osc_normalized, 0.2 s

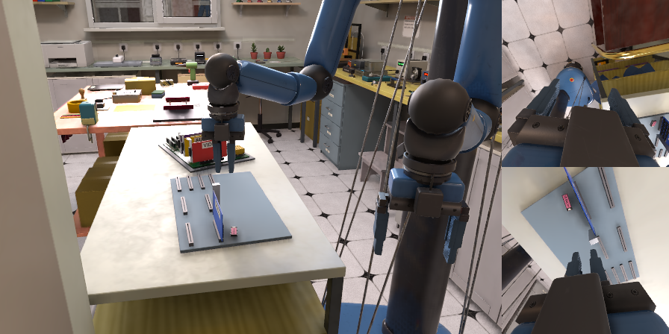R 502 -81 135, 0 -1 -100, 90 -44 0, 20. L 354 365 134, 1 1 -100, 81 -59 1, 94. Base. Camera 797 744 477, -37 -85 -37, -92 40 0

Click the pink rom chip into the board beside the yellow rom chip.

[0.054, 0.285, -0.047, 0.001, 0.006, 0.099, 0.58, 0.000, 0.000, 0.000, 0.000, 0.000, 0.000, -1.00, 0.000, 0.000, 0.000]
